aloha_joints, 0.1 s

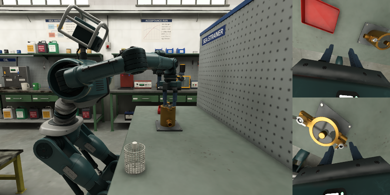R joints 104 22 -98 82 -77 90 -167, 506 -78 150, 0 -1 -100, 73 -68 0, 49. L joints 120 40 -105 92 -67 95 -131, 474 198 227, 0 1 -100, -2 -100 -1, 48. Torso joints 264. Base. Camera 372 -905 315, 1 99 -16, 100 -1 0
[2.098, 0.698, -1.832, 1.611, -1.176, 1.650, -2.283, 0.44, 1.823, 0.378, -1.706, 1.431, -1.336, 1.572, -2.922, 0.44, 0.264, 0.000, 0.000, 0.000]

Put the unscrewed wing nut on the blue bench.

[2.098, 0.698, -1.832, 1.611, -1.176, 1.650, -2.284, 0.44, 1.823, 0.378, -1.706, 1.432, -1.336, 1.572, -2.922, 0.23, 0.264, 0.000, 0.000, 0.000]
